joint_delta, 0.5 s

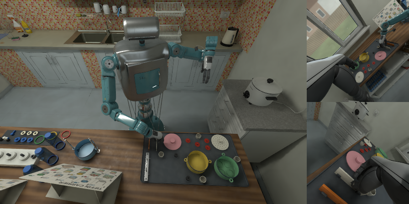R joints 33 19 -40 84 52 -64 -34, 474 -77 52, 0 -1 -100, 43 90 -1, 10, tips 15 36 123, 21 60 124, 4 63 125. L joints 14 67 32 136 94 -100 14, 319 340 401, 0 0 -100, -88 48 0, 96, tips 15 12 123, 21 -106 124, 4 -106 125. Torso joints 389. Base. Camera 897 -279 991, -62 26 -74, 39 92 0

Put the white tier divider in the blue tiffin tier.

R495496497484499515488505t499497501i500500501m500498500 B500500500
